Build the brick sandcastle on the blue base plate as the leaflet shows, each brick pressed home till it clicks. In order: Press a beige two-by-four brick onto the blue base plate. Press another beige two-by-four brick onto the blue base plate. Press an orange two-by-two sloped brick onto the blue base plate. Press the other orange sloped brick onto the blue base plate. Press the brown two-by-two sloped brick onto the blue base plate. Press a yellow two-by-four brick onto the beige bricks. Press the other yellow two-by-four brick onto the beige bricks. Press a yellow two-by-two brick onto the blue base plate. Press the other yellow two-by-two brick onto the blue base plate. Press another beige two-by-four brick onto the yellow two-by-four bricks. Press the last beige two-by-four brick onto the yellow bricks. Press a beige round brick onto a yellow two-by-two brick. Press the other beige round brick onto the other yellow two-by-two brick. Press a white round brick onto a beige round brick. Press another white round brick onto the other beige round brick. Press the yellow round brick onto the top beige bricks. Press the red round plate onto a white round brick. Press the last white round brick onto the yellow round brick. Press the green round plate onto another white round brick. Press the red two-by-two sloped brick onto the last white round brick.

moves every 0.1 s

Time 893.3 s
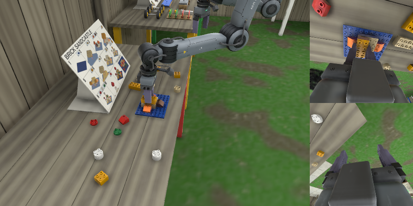C538 R568626580500600500566500575094e656592578 L497655452500600500521500598031e583594479

L500505500
L501508501
L502510501
L503512502
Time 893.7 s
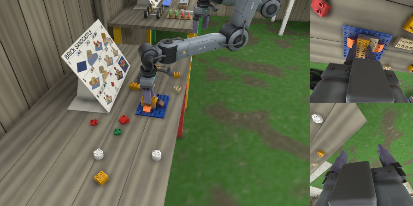C538 R568626580500600500566500575094e656592578 L497656452500600500520500598031e583594479

L504513502
hold
hold
hold
L502505501500500500510
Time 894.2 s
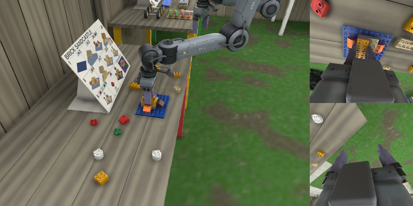C538 R568626580500600500566500575094e656592578 L497656452500600500520500598031e584594479

L501501501500500500506
L500500500
L500500500
hold
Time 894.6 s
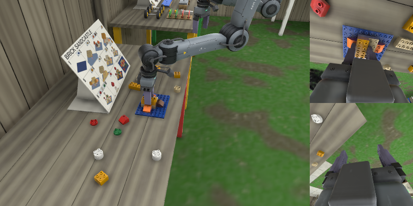C538 R568626580500600500566500575094e656592578 L497656452500600500520500598037e583594479

hold
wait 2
L500491500
L499483501500501500539
L497485506500508500500
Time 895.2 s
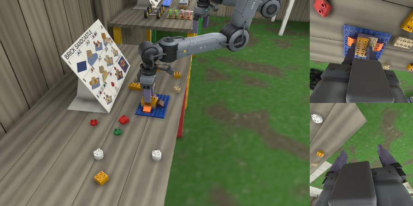C538 R568626580500600500566500575094e656592578 L497653452500600500521500598037e584594479

L494492512500517500500
L491497520500527500500
L487499526500535500500
L486500529500539500500
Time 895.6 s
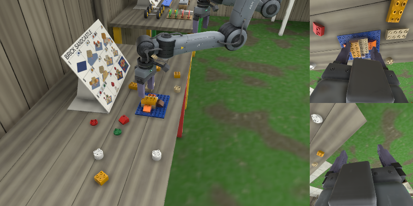C538 R568626580500600500566500575094e656592578 L493650460500600500557500582071e581594480

L485500530500541500500
L485501530500541500500
L486500530500540500500
L486500530500540500500
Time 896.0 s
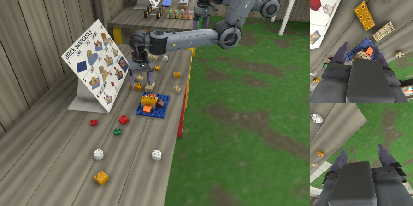C538 R568626580500600500566500575094e656592578 L487651472500600500592500539076e576592481

L486501529500540500500
L486503528500539500500
L487506526501535500500
L490513519501525500500
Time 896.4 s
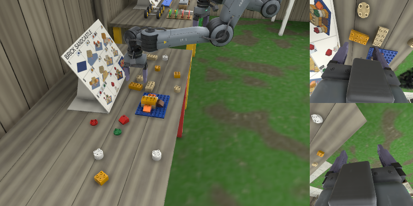C538 R568626580500600500566500575094e656592578 L481652485500600499598500479076e568590481

L495518512500516500500
L498513505500508500500
L499505501
L500501500
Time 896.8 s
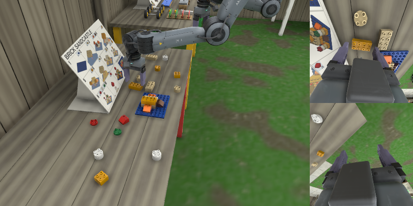C538 R568626580500600500566500575094e656592578 L479657490500600500591500458076e564588479

hold
hold
L501503500500498500500
L501506500500496500500
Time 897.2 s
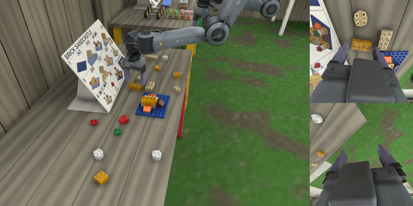C538 R568626580500600500566500575094e656592578 L479658490500600500592500460076e565588479

L500510500e502501500
L500512500500499500460
L501510501500500500460
L499505500500500501460
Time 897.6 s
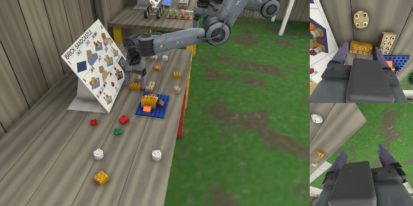C538 R568626580500600500566500575094e656592578 L479662490500600500593500462076e565588479

L499503500
L500502500500500500460
L501501500500500500490
L501501500500500500490
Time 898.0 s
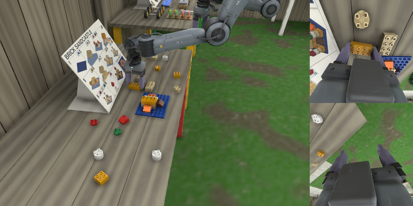C538 R568626580500600500566500575094e656592578 L479663490500600500593500462063e565588478

L501501500500500500490
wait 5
L500490500
L501478500
L503469496500499500500
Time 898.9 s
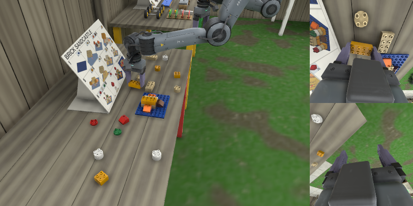C538 R568626580500600500566500575094e656592578 L480658490499600500593500462063e566589480

L507466489500498499500
L516477475500496499500
L526491462500493500500
L533499453500491500500
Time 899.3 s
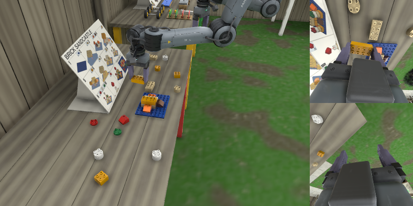C538 R568626580500600500566500575094e656592578 L486648479499600500595501468063e574592483

L534501451500491499500
L526503461500493499500
L517506473499496500500
L509512487499498500500
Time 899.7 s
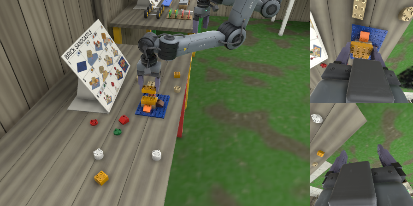C538 R568626580500600500566500575094e656592578 L498650462500600500598500479063e583594483

L503517496
L500513499
L499505500
hold
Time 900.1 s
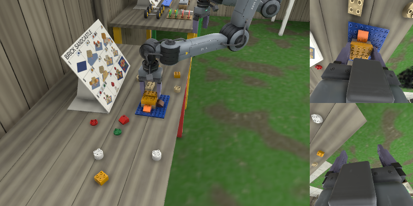C538 R568626580500600500566500575094e656592578 L499655461500600500598500479063e584594479

hold
L500500500
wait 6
L499500499
L499501498
L500502498
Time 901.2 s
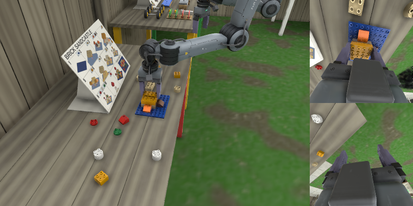C538 R568626580500600500566500575094e656592578 L498655460500600500598500479063e583594479

L500503499
L501506500
L501508501
L503511501
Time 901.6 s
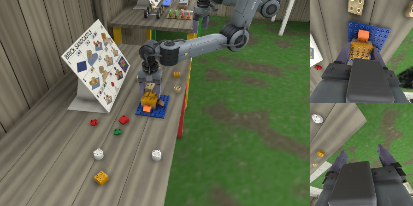C538 R568626580500600500566500575094e656592578 L498656460500600500598500479063e584594478

L503512501
L504511502
hold
hold
hold
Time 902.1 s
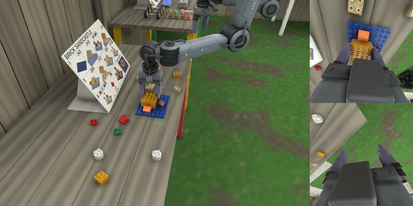C538 R568626580500600500566500575094e656592578 L498657460500600500598500479063e584594478

L502505501501499500510
L501501501501499500506
L501500500500500500500
L500500500
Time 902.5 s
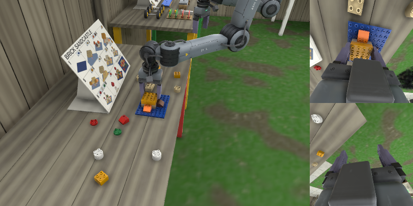C538 R568626580500600500566500575094e656592578 L499657460500600500598500480072e584594478

hold
hold
hold
hold
L500491501
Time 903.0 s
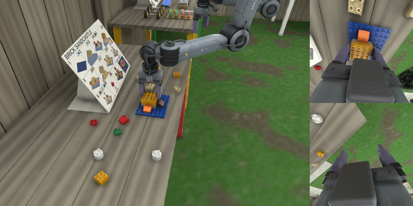C538 R568626580500600500566500575094e656592578 L499656460500600500598500480069e584594478

L500483503500498500479
L501485511500492500500
L504492522500484500500
L508497536500474500500
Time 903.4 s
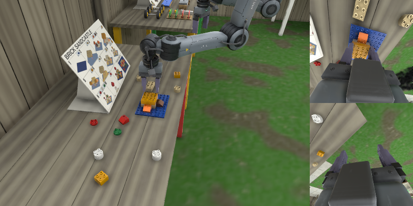C538 R568626580500600500566500575094e656592578 L499651465499600500600501493048e585595483

L513500547500466499500
L517500550500461499500
L520500549500460500500
L523501547500460501500
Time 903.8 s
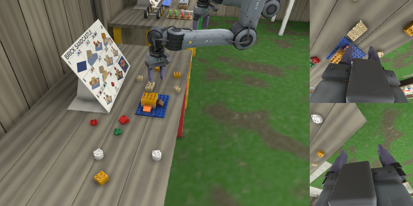C538 R568626580500600500566500575094e656592578 L505650484500600500591500541048e596596486

L527501546501459500500
L531500543501460500500
L534500540500460500500
L536504536500461500500
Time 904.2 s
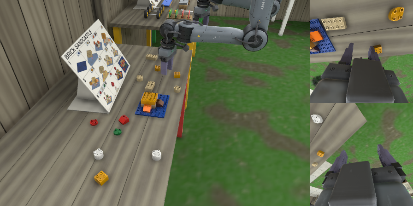C538 R568626580500600500566500575094e656592578 L518650504500600500550501586048e607595481

L535507532501465500500
L527513523501475500500
L518518514501484499500
L508513506500492499500
